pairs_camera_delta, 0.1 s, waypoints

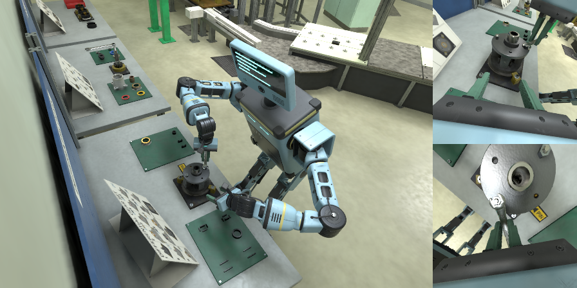R -54 73 1372, -4 74 68, -100 -4 -1, 14. L -4 218 1236, -56 -11 82, 78 -41 48, 64. Base. Camera 1134, 5 -72 -69

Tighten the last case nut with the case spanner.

R: position x=-12 y=-12 z=+10 rotation rx=+0.0 ry=-0.7 rz=-0.5 grip=-13 | L: position x=+0 y=+0 z=+0 | base forward=+1 left=+0 turn_left=+0.0
